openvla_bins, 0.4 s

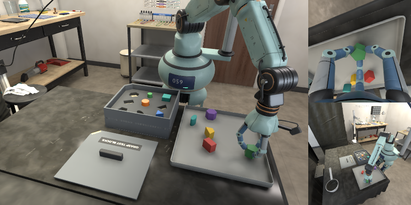R 330 155 690, -2 86 50, -89 21 -40, 32, tips 0 -24 146, 21 12 146, -20 12 146. Base. Camera 1280, 3 -86 -51

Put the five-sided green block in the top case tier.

87 80 119 129 110 117 30 128 128 128 128 128 128 128 128 128 128 128 128
